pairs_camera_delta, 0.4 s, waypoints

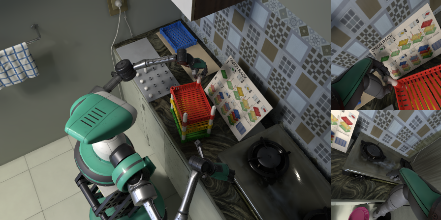R 235 294 1349, 1 54 84, 99 -10 5, 96, tips 15 -12 123, 21 106 124, 4 106 125, -13 107 122, -28 104 102. L 189 -189 1664, 4 54 84, -90 39 -21, 23, tips 15 -28 124, 23 -65 125, 6 -65 125, -10 -41 58, -22 -40 52. Base. Camera 2438, -1 -54 -84

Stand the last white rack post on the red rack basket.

R: position x=+0 y=+0 z=+0 | L: position x=-20 y=-42 z=-35 rotation rx=+0.0 ry=-0.6 rz=-0.9 grip=+9 thumb thumb_x=+0 thumb_y=+4 thumb_z=+0 index index_x=+0 index_y=-5 index_z=+0 middle middle_x=+1 middle_y=-5 middle_z=+0 ring ring_x=+0 ring_y=+1 ring_z=+6 little little_x=+1 little_y=+1 little_z=+5 | base forward=+0 left=+0 turn_left=+0.0
